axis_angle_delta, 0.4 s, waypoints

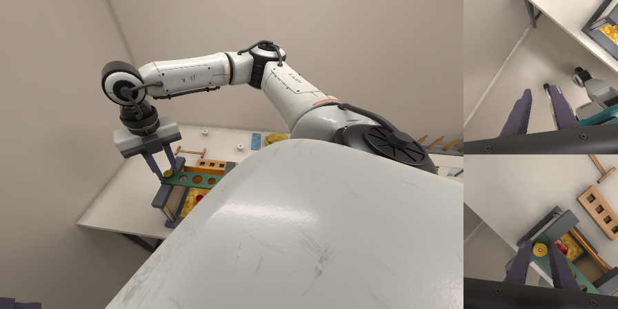R 427 -199 190, 0 0 -100, -44 -90 0, 32. L 339 109 268, 0 0 -100, -34 -94 0, 35. Base. Head -57 46. Camera 114 -67 559, 38 -58 -72, -84 -55 0

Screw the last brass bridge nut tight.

right position: 0.0 0.0 0.0; rotation: 0.00 0.00 1.00 53.5
left gripper: 3.5
base: 0.0 0.0 0.0
head: 0.1 0.0
